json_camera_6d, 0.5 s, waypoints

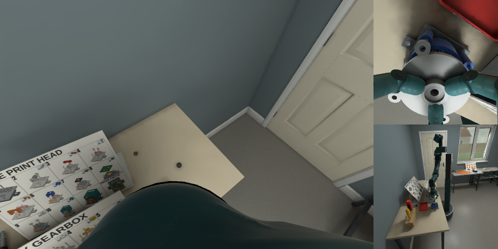R -577 596 414, 1 57 82, 78 -52 34, 25, tips 0 -23 136, 18 10 136, -17 10 136. Base. Camera 785, 0 -57 -82
{"arm": {"position": [-0.577, 0.596, 0.414], "rotation": [-0.619, -0.639, 0.455, 0.785, -0.515, 0.344], "gripper": 0.025, "thumb": [0.000, -0.023, 0.136], "index": [0.018, 0.010, 0.136], "middle": [-0.017, 0.010, 0.136]}, "base": [0.000, 0.000, 0.000]}

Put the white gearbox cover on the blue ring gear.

{"arm": {"position": [-0.576, 0.602, 0.423], "rotation": [-0.619, -0.640, 0.455, 0.785, -0.514, 0.346], "gripper": 0.010, "thumb": [0.000, -0.019, 0.134], "index": [0.014, 0.004, 0.132], "middle": [-0.014, 0.005, 0.133]}, "base": [0.000, 0.000, 0.000]}
